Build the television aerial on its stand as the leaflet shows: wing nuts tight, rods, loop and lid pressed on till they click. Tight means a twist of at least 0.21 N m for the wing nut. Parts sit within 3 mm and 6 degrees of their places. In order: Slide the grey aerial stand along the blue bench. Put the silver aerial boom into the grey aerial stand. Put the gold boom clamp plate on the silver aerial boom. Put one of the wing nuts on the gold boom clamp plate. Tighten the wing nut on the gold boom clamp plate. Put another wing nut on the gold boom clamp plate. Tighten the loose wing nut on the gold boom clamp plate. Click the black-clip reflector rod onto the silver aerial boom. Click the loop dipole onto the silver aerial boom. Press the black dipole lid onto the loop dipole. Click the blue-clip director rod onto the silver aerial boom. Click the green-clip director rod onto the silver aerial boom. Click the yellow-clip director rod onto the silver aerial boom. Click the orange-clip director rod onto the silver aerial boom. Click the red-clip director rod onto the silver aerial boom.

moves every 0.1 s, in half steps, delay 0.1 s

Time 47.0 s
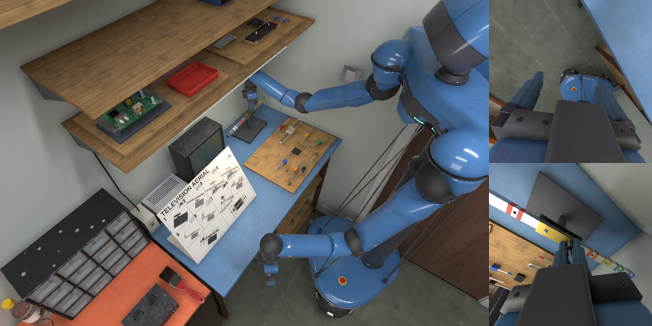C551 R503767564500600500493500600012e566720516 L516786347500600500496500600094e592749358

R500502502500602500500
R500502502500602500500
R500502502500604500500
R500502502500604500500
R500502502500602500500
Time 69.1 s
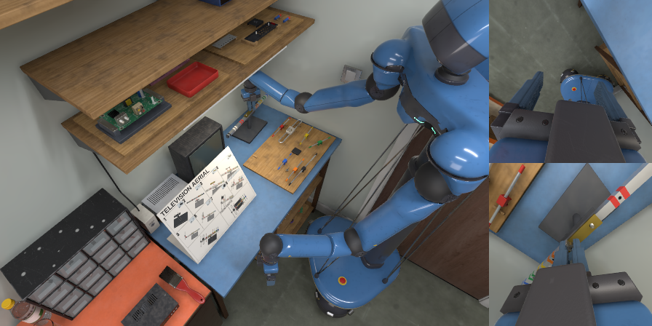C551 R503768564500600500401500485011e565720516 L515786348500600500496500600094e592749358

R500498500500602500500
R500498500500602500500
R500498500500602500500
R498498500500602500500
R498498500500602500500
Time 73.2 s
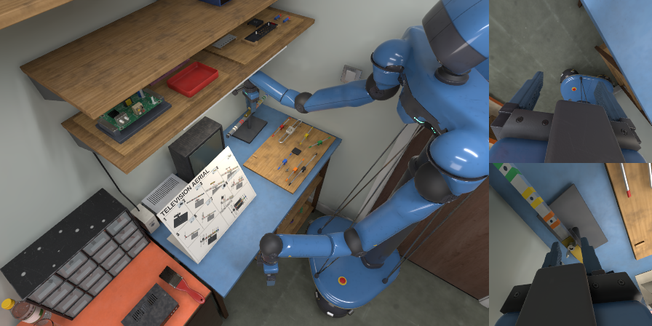C551 R503768564500600500566500424037e566720516 L515786348500600500496500600094e592749358

R502498500500398500500
R500500500500400500500
R500500498500400500500
R500500498500398500500
R502500500500398500500
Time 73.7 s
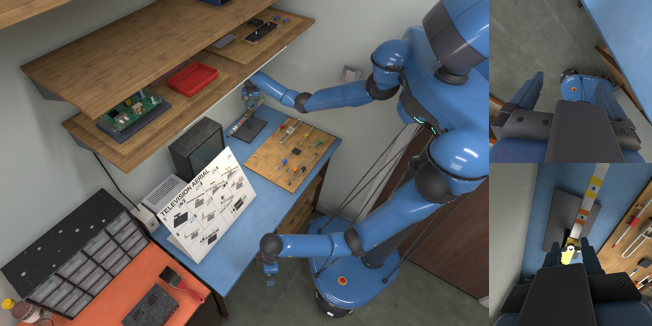C551 R503768564500600500600500502037e566720516 L515786348500600500496500600094e592749358

R502500500500406500500
R500500500500442500500
R500498500500480500500
R500498500
R500500500500500500463
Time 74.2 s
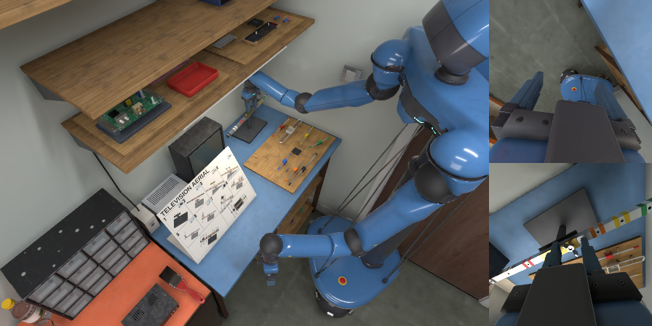C551 R503768564500600500578500562037e566720516 L515786348500600500496500600094e592749358

hold
hold
hold
hold
hold
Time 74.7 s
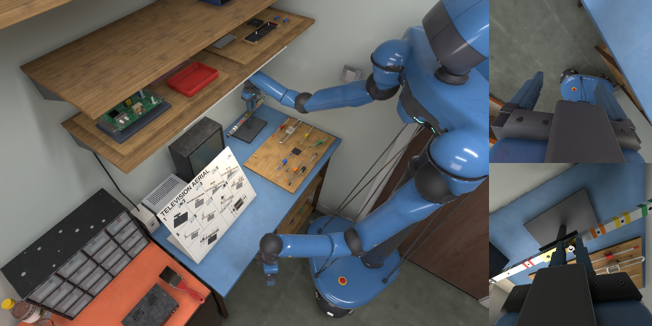C551 R503768564500600500578500562012e566720516 L515786348500600500496500600094e592749358

hold
hold
R502498498500508500500
R502498498500540500500
R502498498500574500500
R502498498500590500500
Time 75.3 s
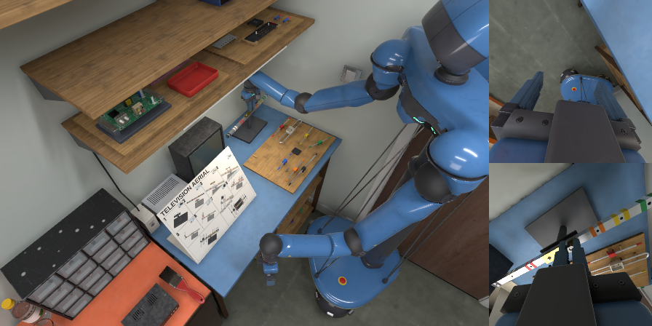C551 R503768564500600500586500551011e566720516 L515786348500600500496500600094e592749358

R502498498500592500500
R502498498500592500500
R502498498500594500500
R502498498500594500500
R502498498500592500500
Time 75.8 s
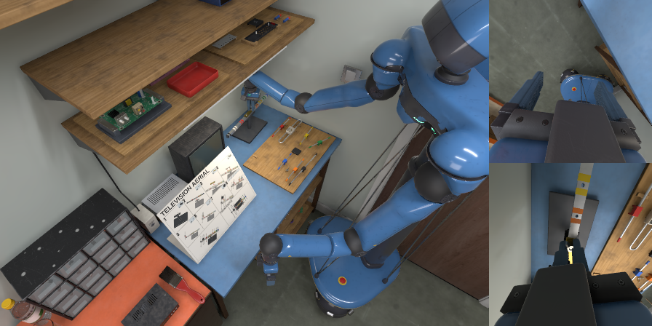C551 R503769565500600500594500467011e566720515 L515786348500600500496500600094e592749358

R500498500500592500500
R500498500500594500500
R500498500500594500500
R500498500500588500500
R500498500502554500500
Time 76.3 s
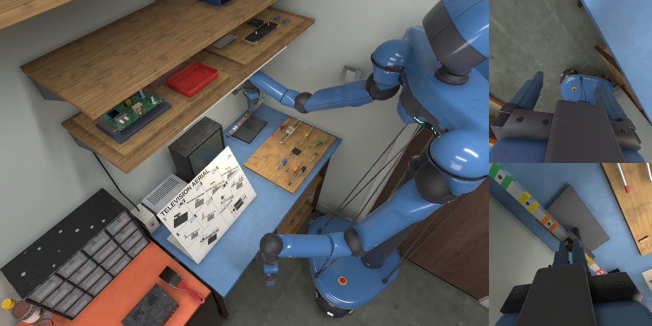C551 R503769564501600500535499406011e566720516 L515786348500600500496500600094e592749358

R500498500502520502500
hold
hold
R500498500500502500526
hold
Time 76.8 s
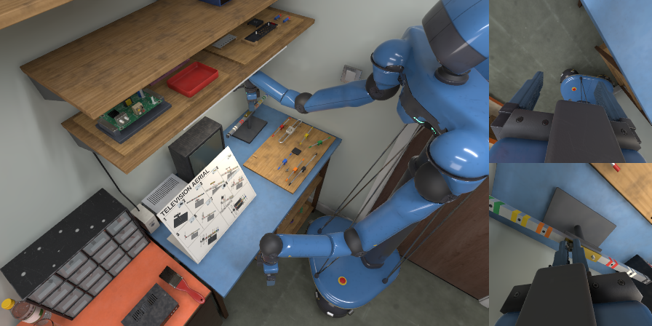C551 R503769564500600500512500401012e566720516 L515786348500600500496500600094e592749358

hold
hold
hold
hold
hold
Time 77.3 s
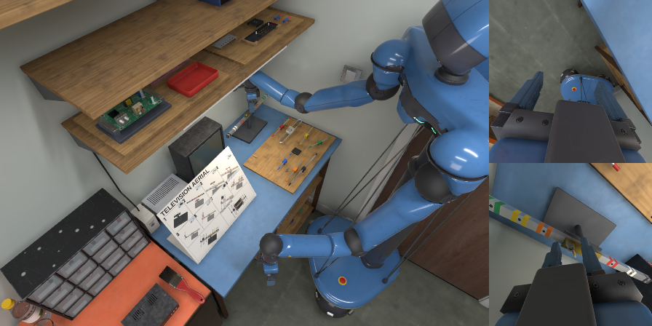C551 R503768564500600500511500401038e566720516 L515786348500600500496500600094e592749358

hold
R503484496502498502500
R508468491505496505500
R520464475509490510500
R533466457512486514500
R545482435512480514500
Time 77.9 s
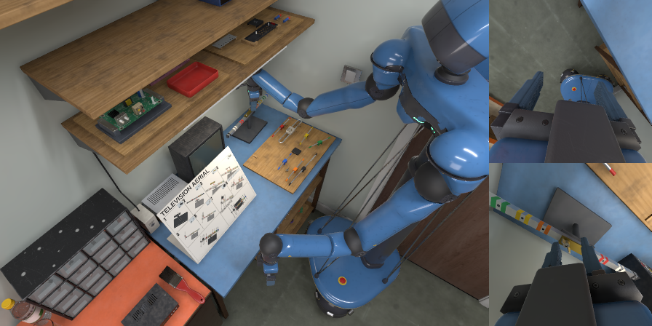C551 R506762561494600505516506401038e569726513 L515786348500600500496500600094e592749358

R552502417512476514485
R551518411510476512500
R548528407507476507500
R544534404504474503500
R542538404502474498500
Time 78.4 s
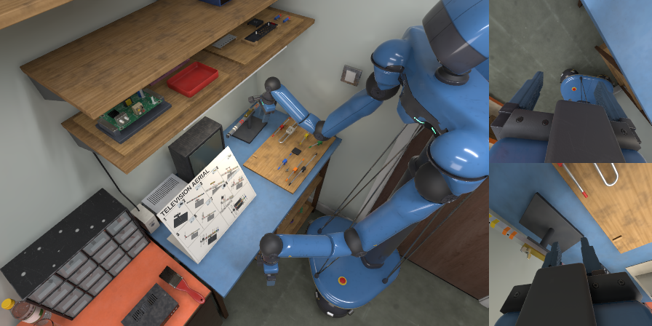C551 R521766535481597512538518409023e590748491 L515786348500600500496500600094e592749358

R540538403501474496500
R540538403499474496500
R541540401497474493500
R541540401497474491500
R541540401497476491500
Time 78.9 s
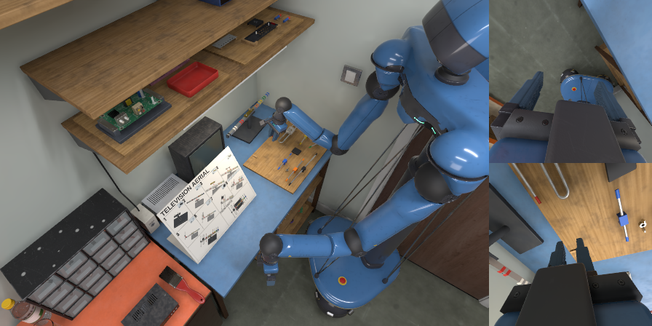C551 R531775510483598508558516420023e604754479 L515786348500600500496500600094e592749358

R542540404495476493500
R543538410495476491500
R542536418497478491500
R536532431497482491500
R531526448496484489500
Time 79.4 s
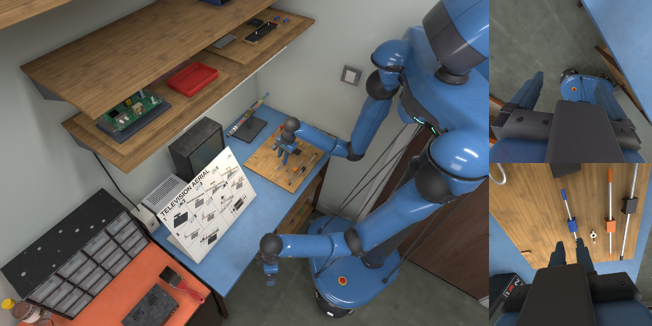C551 R543786484490599502576509436023e622756471 L516786348500600500496500600094e592749358

R524522463498488489500
R516516474497492491500
R511510484497496493500
R505508493499498494500
R503504496
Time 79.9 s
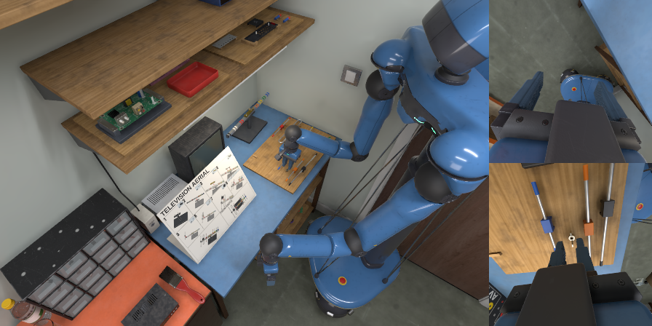C551 R547790478498600500581502441023e624756471 L515786348500600500496500600094e592749358

hold
R500500500
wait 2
R500506500500504498500
R502516500499508496500
R502524502498508498500
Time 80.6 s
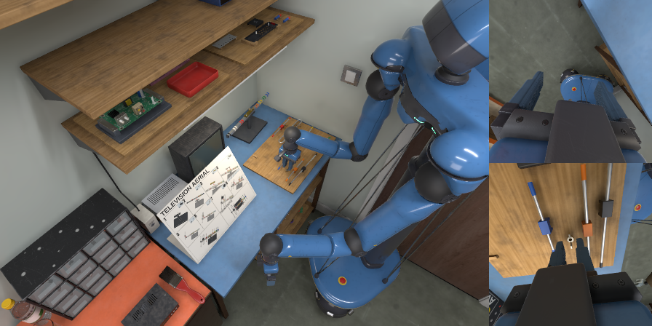C551 R547792477499600500580501440023e623756471 L515786348500600500496500600094e592749358

R500528502500506500500
R500524500
R502520500
R502514500
hold
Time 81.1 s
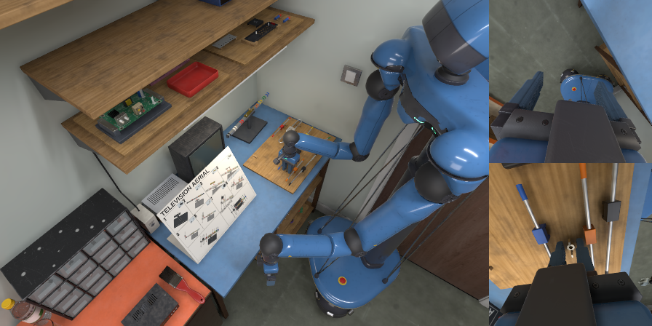C551 R547798478500600500577500437023e625756471 L515786348500600500496500600094e592749358

hold
R500498500500500500478
hold
hold
hold
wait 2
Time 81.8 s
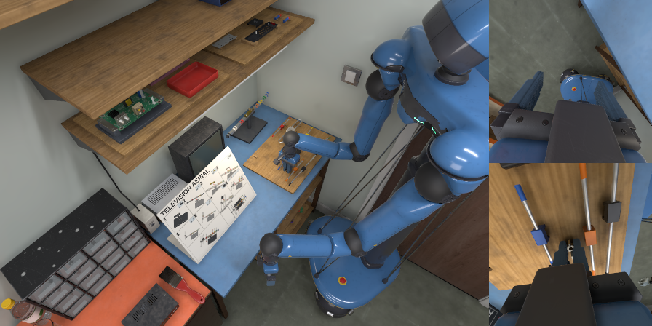C551 R547799478500600500578500437012e625756470 L515786348500600500496500600094e592749358

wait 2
R498484502500498500500
R495466505500494502500
R483448517503484509500
R468440531504472515500
R456446547504466513500
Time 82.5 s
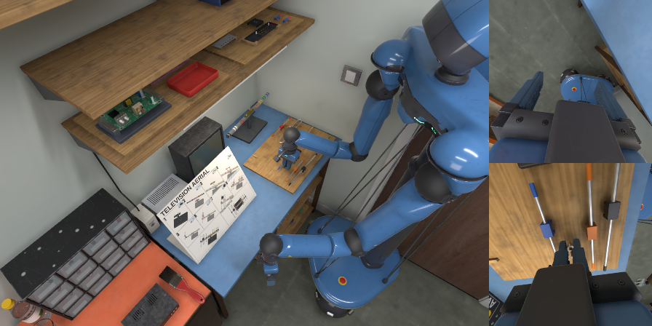C551 R544790481495600501583505444012e622756471 L515786348500600500496500600094e592749358

R448460558507464509500
R443470565507464505500
R444476570508466503500
R446476570508466503500
R448476570510464502500
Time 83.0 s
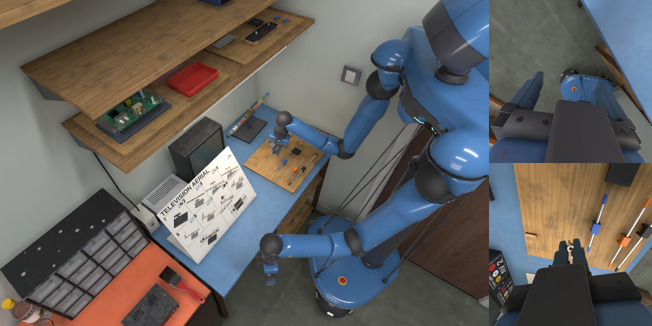C551 R531781496488599503595512472012e608755475 L515786348500600500496500600094e592749358

R450476571508464499500
R450476571506466499500
R450476571507466497500
R452476571507466495500
R454476571505464495500
